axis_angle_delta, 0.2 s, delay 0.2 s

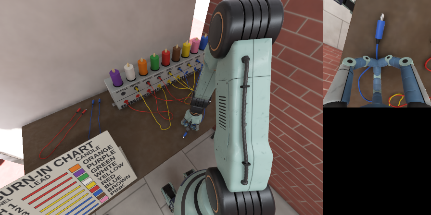R 294 -154 4, 1 0 -100, 100 8 0, 0, tips 0 -6 133, 7 4 132, -7 4 133. Base. Head -28 54. Camera 38 176 710, 52 -28 -81, -47 -88 0

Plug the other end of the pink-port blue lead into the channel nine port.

position: 0.0 0.0 -0.1; rotation: -0.47 -0.35 -0.81 0.1; thumb: 0.0 -0.3 -0.3; index: -0.2 -0.1 -0.5; middle: 0.2 -0.1 -0.5
base: 0.0 0.0 0.0
